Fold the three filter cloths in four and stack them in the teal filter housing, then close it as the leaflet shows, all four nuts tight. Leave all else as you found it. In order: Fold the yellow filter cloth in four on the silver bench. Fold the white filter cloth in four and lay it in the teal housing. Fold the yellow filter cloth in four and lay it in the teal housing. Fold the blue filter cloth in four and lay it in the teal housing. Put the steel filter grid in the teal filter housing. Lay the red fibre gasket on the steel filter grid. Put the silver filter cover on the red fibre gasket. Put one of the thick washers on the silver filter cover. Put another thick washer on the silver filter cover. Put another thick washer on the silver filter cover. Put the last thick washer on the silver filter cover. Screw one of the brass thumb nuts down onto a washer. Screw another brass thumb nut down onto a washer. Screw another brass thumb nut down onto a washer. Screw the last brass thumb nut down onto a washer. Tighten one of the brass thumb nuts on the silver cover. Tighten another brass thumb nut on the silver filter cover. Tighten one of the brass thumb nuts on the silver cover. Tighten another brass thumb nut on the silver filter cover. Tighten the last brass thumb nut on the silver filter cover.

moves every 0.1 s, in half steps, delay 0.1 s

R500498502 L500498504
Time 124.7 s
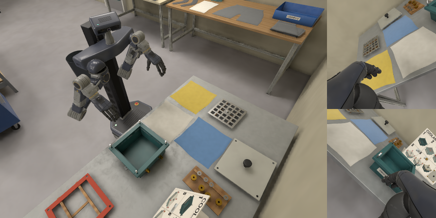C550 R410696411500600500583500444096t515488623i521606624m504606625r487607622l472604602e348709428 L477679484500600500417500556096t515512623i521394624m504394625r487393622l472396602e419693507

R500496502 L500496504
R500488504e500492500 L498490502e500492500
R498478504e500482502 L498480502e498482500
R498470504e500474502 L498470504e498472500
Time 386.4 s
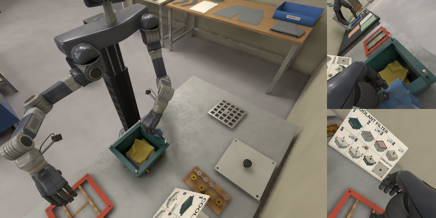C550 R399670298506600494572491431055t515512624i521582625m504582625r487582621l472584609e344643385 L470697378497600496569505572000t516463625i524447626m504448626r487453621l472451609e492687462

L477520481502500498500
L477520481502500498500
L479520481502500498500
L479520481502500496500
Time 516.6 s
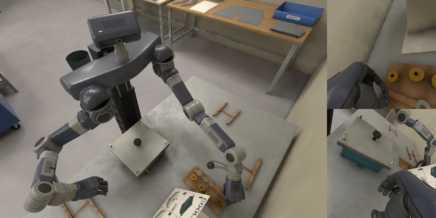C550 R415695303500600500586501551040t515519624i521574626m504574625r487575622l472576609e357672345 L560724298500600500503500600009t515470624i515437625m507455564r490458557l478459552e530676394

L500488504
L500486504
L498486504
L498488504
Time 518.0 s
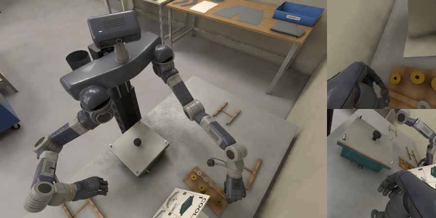C550 R415695303499600500586501551040t515519624i521574626m504574625r487575622l472576609e357672345 L560717299500600500503500600009t515470624i515437625m507455564r490458557l478459552e531677395

L471440531502502500500
L463438537502504500500
L458440544500506500500
L452444550500508502500
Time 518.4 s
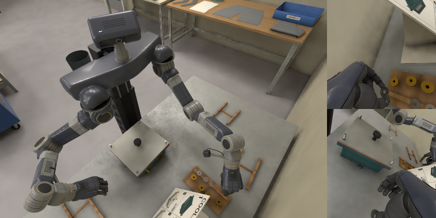C550 R415695303500600500586501551040t515519624i521574626m504574625r487575622l472576609e357672345 L554705305500600500504500600009t515470624i515437625m507455564r490458557l478459552e531681397

L448454552502508502500
L446462552502508502500
L442468550500510500500
L438472550500512500500
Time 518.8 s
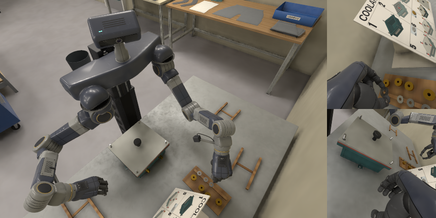C550 R415695303500600500586501551040t515519624i521574626m504574625r487575622l472576609e357672345 L544696314500600500509500600009t515470624i515437625m507455564r490458557l478459552e529687401

L432474549502512502500
L426476545502512502500
L424480541502514502500
L421484537502514500500
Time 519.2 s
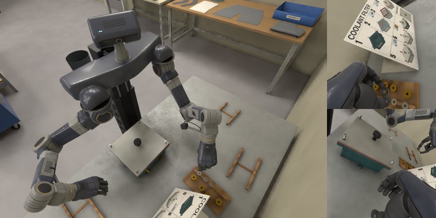C550 R415695303499600500586501551040t515519624i521574626m504574625r487575622l472576609e357672345 L531690324500600500517500599009t515470624i515437625m507455564r490458557l478459552e526692403

L423490533502512500500
L427494529500512502500
L429496521500510502500
L424498513500510500500
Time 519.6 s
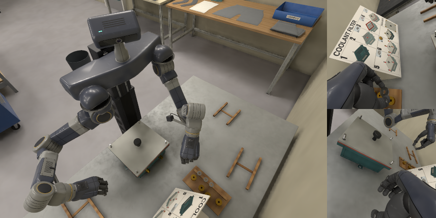C550 R415695303500600500586501551040t515519624i521574626m504574625r487575622l472576609e357672345 L512687332500600500527500596009t515470624i515437625m507455564r490458557l478459552e522695404

L422498503500510500500
L420498495500510500500
L416498489500508502500
L413500485500508502500
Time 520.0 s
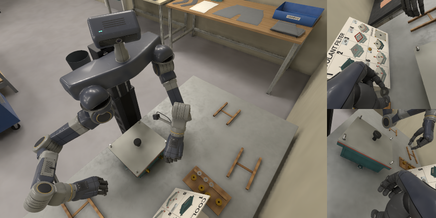C550 R415695303499600500586501551040t515519624i521574626m504574625r487575622l472576609e357672345 L495687333501600500534500594009t515470624i515437625m507455564r490458557l478459552e516696401

L413500483500508500500
L415498483500506500500
L417498483500504500500
L419500483
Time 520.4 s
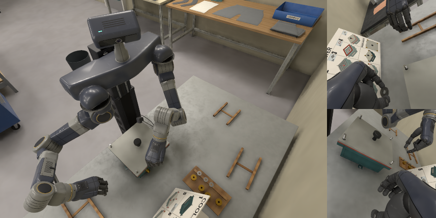C550 R415695303499600500586501551040t515519624i521574626m504574625r487575622l472576609e357672345 L476687329500600501539499592009t515470624i515437625m507455564r490458557l478459552e509694396

L429508485498502500500
L440516490
L454518494
L468516495
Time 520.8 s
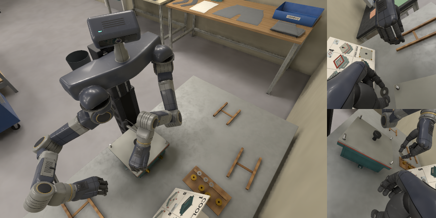C550 R415695303499600500586501551040t515519624i521574626m504574625r487575622l472576609e357672345 L460689325501600500541499591009t515470624i515437625m507455564r490458557l478459552e502692393

L484508499
hold
hold
hold
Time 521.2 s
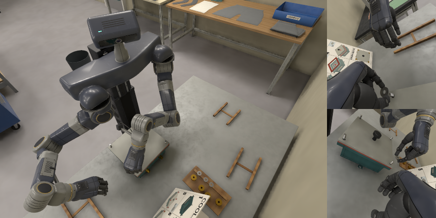C550 R415695303499600500586501551040t515519624i521574626m504574625r487575622l472576609e357672345 L456691324500600500541500591009t515470624i515437625m507455564r490458557l478459552e500692393

L500502502
L500506502
L502510502
L502510504
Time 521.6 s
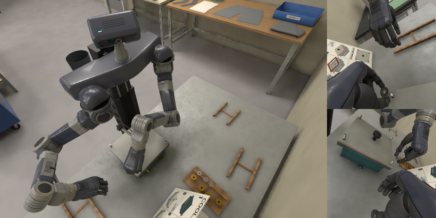C550 R415695303500600500586501551040t515519624i521574626m504574625r487575622l472576609e357672345 L456692324500600500541500591009t515470624i515437625m507455564r490458557l478459552e500693393

L500508504
L500508502
L500508502
L500508504
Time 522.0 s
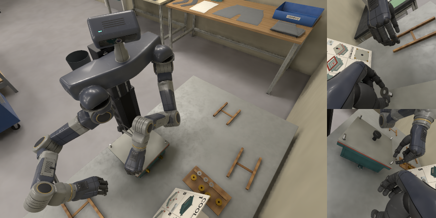C550 R415695303500600500586501551040t515519624i521574626m504574625r487575622l472576609e357672345 L456694324500600500540500591009t515470624i515437625m507455564r490458557l478459552e500694394

L500508504
L500510504
L500510502
L500508502
